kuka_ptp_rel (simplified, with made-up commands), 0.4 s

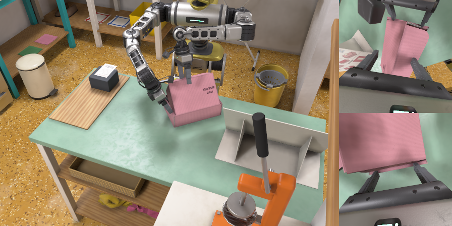R joints 88 16 -93 50 115 -86 -90, 544 -71 85, -22 35 -91, 85 53 0, 95. L joints 106 8 -94 87 87 -96 19, 473 4 194, 29 18 -94, -79 -50 -34, 90. Torso joints 390. Base. Camera 1598 202 1062, -70 -17 -69, -22 98 -2

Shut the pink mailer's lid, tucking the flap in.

R: PTP_REL {A1 0.11, A2 0.03, A3 0.03, A4 0.08, A5 0.03, A6 -0.08, A7 0.09}
L: PTP_REL {A1 -4.46, A2 0.05, A3 -3.78, A4 2.18, A5 -4.01, A6 4.34, A7 3.00}
SET_torso({t1 -1.1})
